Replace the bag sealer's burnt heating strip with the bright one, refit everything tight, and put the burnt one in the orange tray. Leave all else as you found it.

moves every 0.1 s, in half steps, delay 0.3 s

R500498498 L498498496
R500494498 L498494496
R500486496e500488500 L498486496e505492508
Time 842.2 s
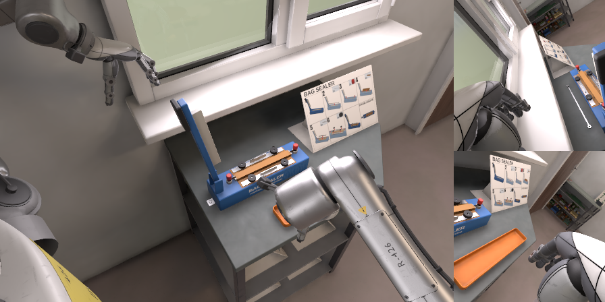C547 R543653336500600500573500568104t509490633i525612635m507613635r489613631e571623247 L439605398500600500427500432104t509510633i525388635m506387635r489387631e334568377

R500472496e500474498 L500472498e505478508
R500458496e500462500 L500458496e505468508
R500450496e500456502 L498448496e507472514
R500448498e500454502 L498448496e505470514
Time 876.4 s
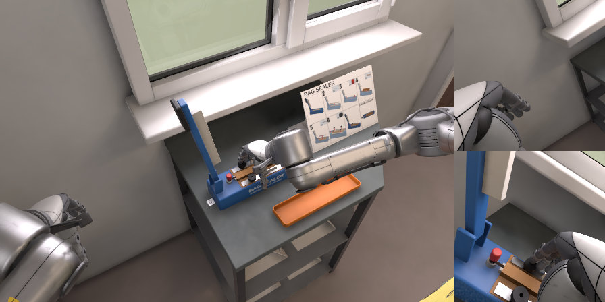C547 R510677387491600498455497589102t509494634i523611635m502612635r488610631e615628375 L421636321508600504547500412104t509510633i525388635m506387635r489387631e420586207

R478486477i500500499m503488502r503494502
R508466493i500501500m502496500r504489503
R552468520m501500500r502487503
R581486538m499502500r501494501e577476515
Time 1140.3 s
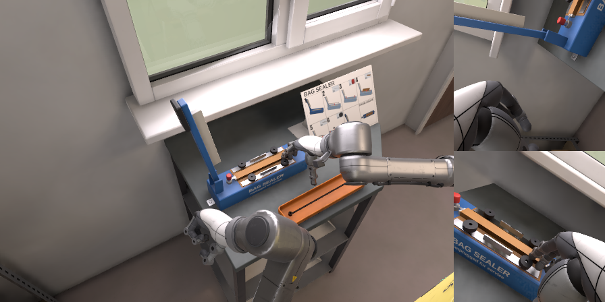C547 R547676390492600496452500588098t509494634i525610635m506606636r488609631e649641354 L477661323446581479546507411009t517467622i519431623m506453580r489456571e490667244

hold
Ri501502500
R504498498
hold
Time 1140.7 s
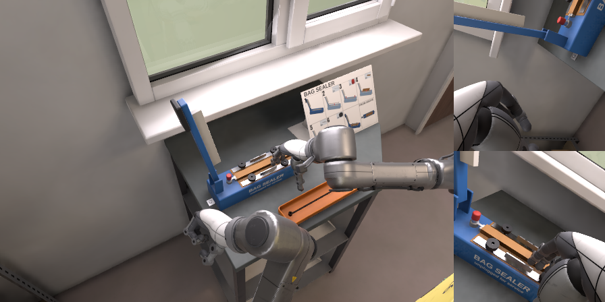C547 R536674384492600496453500588098t509493634i525608636m507608635r488609631e638645356 L477661323446582479546507411009t517467622i519431623m506453580r489456571e490667244

hold
R498500500
hold
hold
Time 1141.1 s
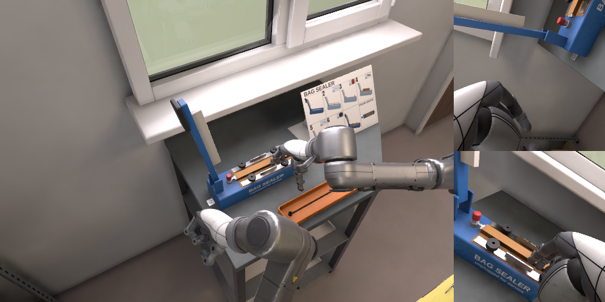C547 R536674384492600496453500588099t509493634i525609636m507608635r488609631e638645356 L477661323446582478546507411009t517467622i519431623m506453580r489456571e490667244

hold
R500516498
R502532500
R517526507
R533522514
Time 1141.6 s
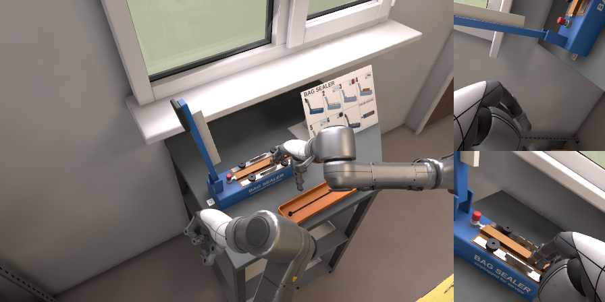C547 R536675384492600496452500588099t509493634i525609636m507608635r488609631e638645355 L477661323446582479546507411009t517467622i519431623m506453580r489456571e490667244

R542518521
R544516523r497499502
R548512523m497495501r498499502
R545506517m496490502r499500501
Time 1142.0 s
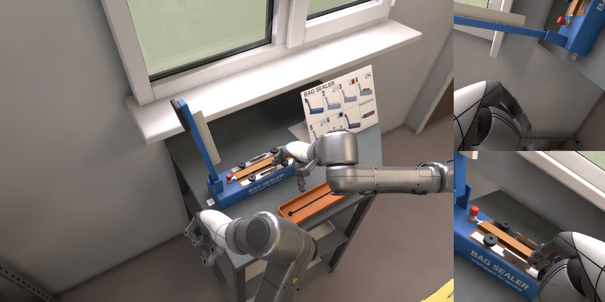C547 R539677386491600499452497588100t509493634i525609636m509611635r491611630e643644354 L477661322446582479546507411009t517467622i519431623m506453580r489456571e490667244

R528490506i497495501m496490502r500500499e517482509
R499470492m498497501e491488519
R452474469i497489503m500501500e447510518
R421490457
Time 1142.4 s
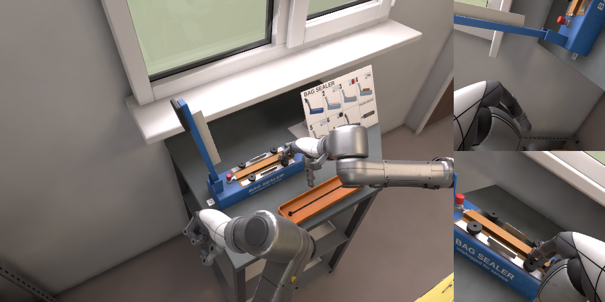C547 R547678391492600496452499588102t509494634i526616633m507607635r488609632e650641354 L477661323446582478546507411009t517467622i519431623m506453580r489456571e490667244

R437512466i500499500m501502499
R477526486i501502500m500501500
R512520503
R531516512i501501500r501500501
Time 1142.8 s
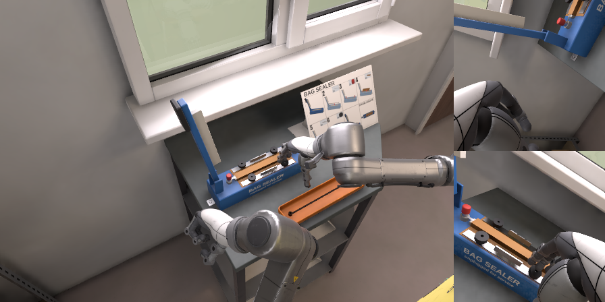C547 R537675385492600496453500588097t509494634i524606636m507608636r488609631e639645355 L477661323446582479546507411009t517467622i519431623m506453580r489456571e490667244

R537514519
R537510519r498498502
R525496510r498498502
R508482499m497494501r498499501
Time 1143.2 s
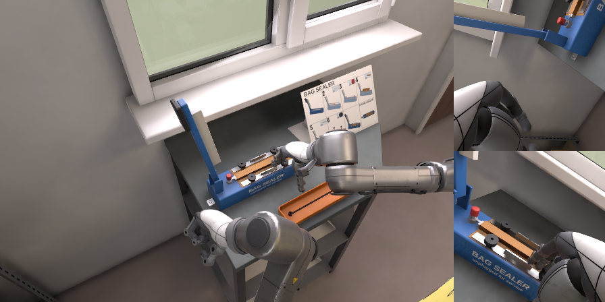C547 R539677386491600498452498588100t509493634i525609636m508610635r491610630e643644354 L477661322446582479546507411009t517467622i519431623m506453580r489456571e490667244

R479482483m496491502r499500500e469500514
R458492473m497493501r500500499e453510511
R464510478m499499500
R487524493
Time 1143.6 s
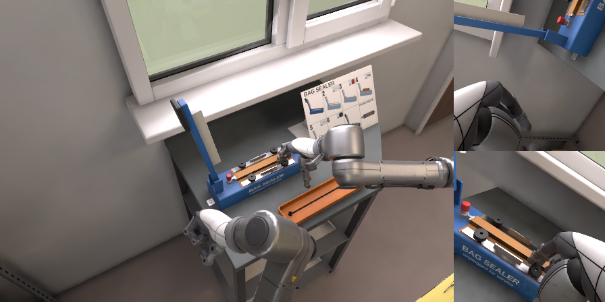C547 R541675387492600496452500588099t509493634i525609636m507609635r488609632e643643355 L477661323446581478546507411009t517467622i519431623m506453580r489456571e490667244

R512520505m501502500
R529518512m501501500
R537514519
R537514519r497500502
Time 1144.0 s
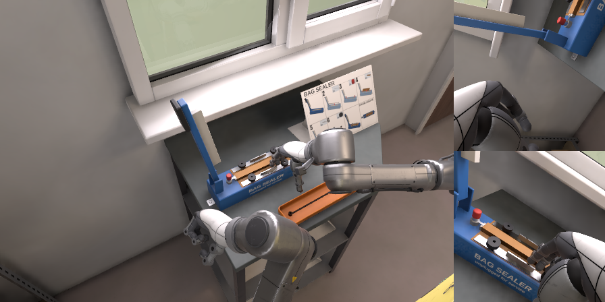C547 R536677385492600497453499588098t509494634i525609636m506608636r489608631e639645355 L477661322446582479546507411009t517467622i519431623m506453580r489456571e490667244

R529512514
Rm495494501r498500501
R512506499m496490502r500499500
Rm495488502
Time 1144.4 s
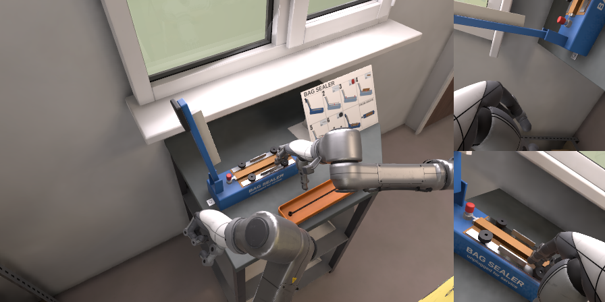C547 R541678388491600498451498587102t509494634i525609636m511616634r489610631e645643354 L477661322446582478546507411009t517467622i519431623m506453580r489456571e490667244

R508504497m495486502r501500499
R504490496i499500500m495485503
R500476494m494483503
R494472500m494483502
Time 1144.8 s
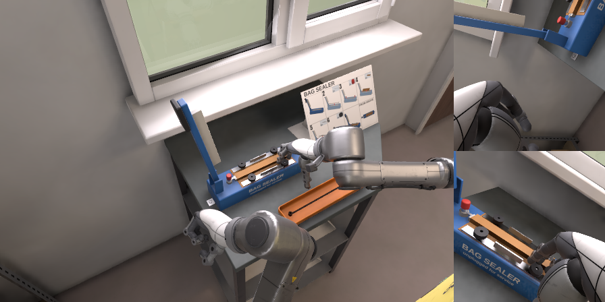C547 R542678388491600497451498587103t509494634i525609636m511617634r488609632e646643354 L477661322446582479546507411009t517467622i519431623m506453580r489456571e490667244

R484476507m497486500
R469480520m501503500e464490529
R458486531m502508500e454490531
R456490533m502509500e452492527
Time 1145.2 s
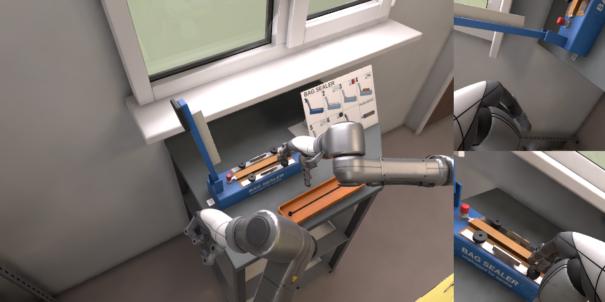C547 R541673389492600496452500588094t509494634i525609636m504599636r489609631e643642357 L477661323446581479546507411009t517467622i519431623m506453580r489456571e490667244

R462496527m501505499e459494519
R471500518m501502499
R479504514
R488506507
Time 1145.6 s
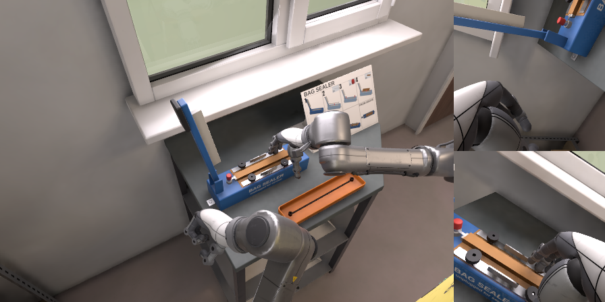C547 R533671395492600495453501588099t509493634i525609636m506608636r489609631e634640362 L477661323446582478546507411009t517467622i519431623m506453580r489456571e490667244

R494506502
hold
hold
hold
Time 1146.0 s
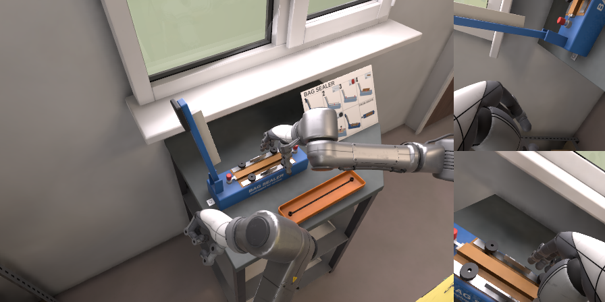C547 R529673397492600495452500588099t509493634i525609636m506609635r489609631e631640363 L477661323446582479546507411009t517467622i519431623m506453580r489456571e490667244

hold
hold
hold
R502498498
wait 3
R500520498
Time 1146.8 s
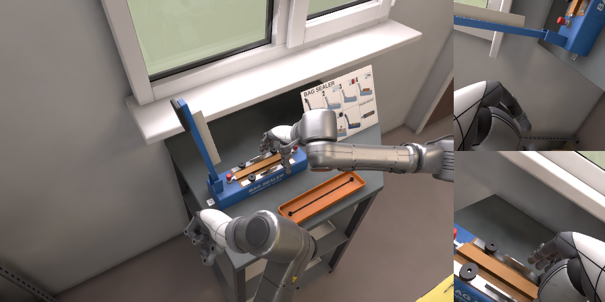C547 R529673398492600496452500588099t509493634i525609636m506609635r489609631e631640363 L477661323446582479546507411009t517467622i519431623m506453580r489456571e490667244

R502538498
R516530505
R531520512
R542518521496502498500r498499502
R546516523r497498502
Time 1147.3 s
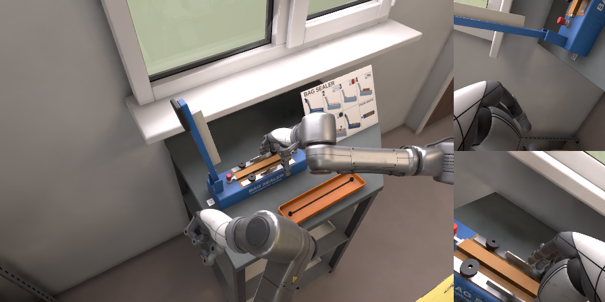C547 R529676398492600497453498588099t509493634i525609636m506609635r490610630e633642361 L477660322446582479546507411009t517467622i519431623m506453580r489456571e490667244

R548514525m497496501r497498502
R545508519m496491503e534482506
R528488506m497489502r500500499
R499470492i496490503m499497501r500500499
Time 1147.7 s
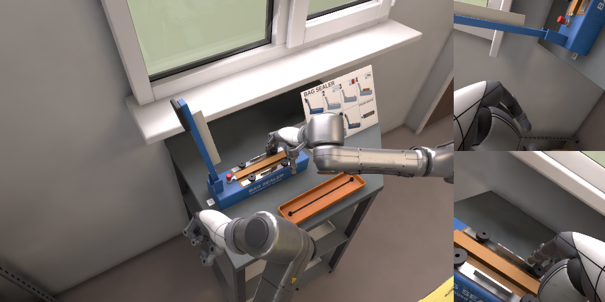C547 R536677402491600498452497588104t509493634i526612635m510617633r489609632e640640360 L477661322446582478546507411009t517467622i519431623m506453580r489456571e490667244

R452472469i498489503m500501500
R421490455i500495501
R437514466i501500500
R477530488
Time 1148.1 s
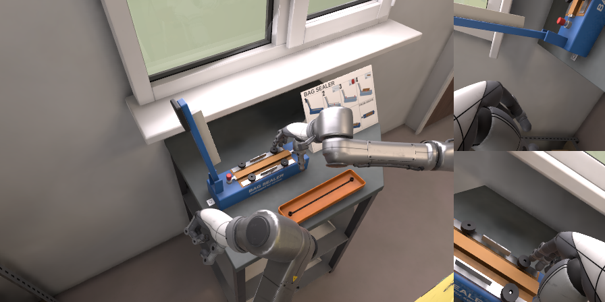C547 R539675403492600496453499588098t509494634i524609635m506607636r488609631e639639362 L477661323446581479546507411009t517467622i519431623m506453580r489456571e490667244

R514524505
R535520514i500501500r501501501
R544518523e540484503
R546516525
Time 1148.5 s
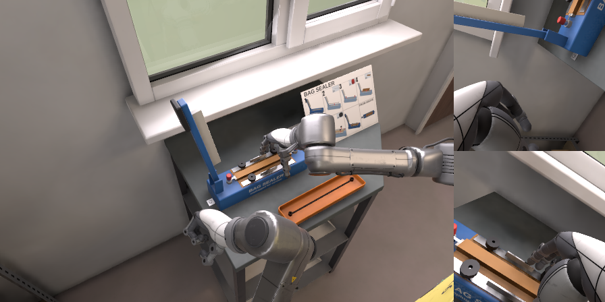C547 R529676398492600498453498589098t509494634i525608636m507609636r489609630e632642361 L477661322446582479546507411009t517467622i519431623m506453580r489456571e490667244

R550516527m497497500
R550508521m496491502r498499501
R530488506m496489501r499500500
R501470492i496491503m498497501
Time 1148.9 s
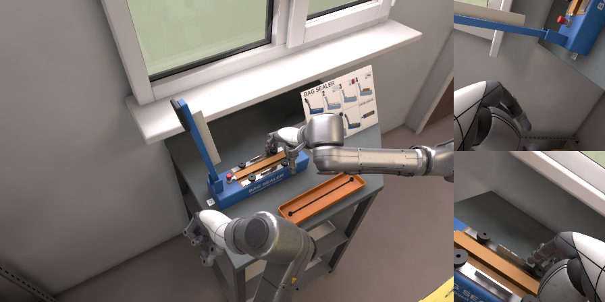C547 R536677402491600498452497588104t509493634i526610635m511617634r489610631e640639361 L477661322446582478546507411009t517467622i519431623m506453580r489456571e490667244

R454474469i498490503m500501500
R423492457r501500500
R438514468i500499500
R477530488i501501500e482510495
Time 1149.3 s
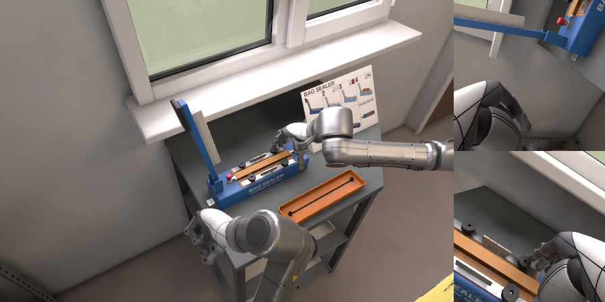C547 R539675403492600496453499588099t509494634i525610635m505607636r488610632e639639362 L477661323446581479546507411009t517467622i519431623m506453580r489456571e490667244

R516522505
R535520514
R542518521i500501500
R546516525i500501499r497498501
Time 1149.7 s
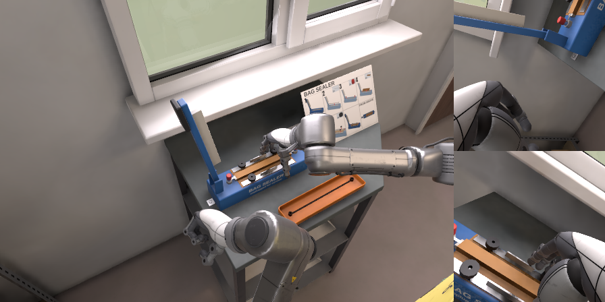C547 R530676398492600498453498588099t509494634i525609636m507608635r491611631e632641361 L477660322446582479546507411009t517467622i519431623m506453580r489456571e490667244

R550514525i500500499m497497501r497498501
R550508521i500499500m496492502
R531492508i497497500m496490502
R505476492i496494501m498496501
